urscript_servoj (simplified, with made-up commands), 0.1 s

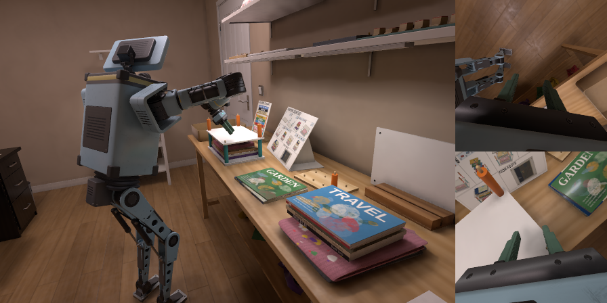R joints 128 50 -118 127 69 -98 138, 434 -326 192, 26 -51 -82, -89 -45 0, 46. L joints 106 66 -65 126 104 -107 -29, 361 299 293, 1 -2 -100, 100 -2 1, 50. Torso joints 469. Base. Camera -669 -1200 535, 73 61 -31, 62 -78 -7
right: servoj([2.2357, 0.8778, -2.0654, 2.2107, 1.2003, -1.7152, 2.4057])
right: rq_move(149)
left: servoj([1.8550, 1.1572, -1.1395, 2.2066, 1.8116, -1.8744, -0.5060])
left: rq_move(138)
set_torso([0.469])
set_base([0.000, 0.000, 0.0000])

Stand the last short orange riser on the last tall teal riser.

right: servoj([2.2338, 1.0330, -2.1036, 2.2299, 1.1215, -1.7056, 2.3284])
left: servoj([1.8514, 1.1566, -1.1426, 2.2056, 1.8086, -1.8729, -0.5073])
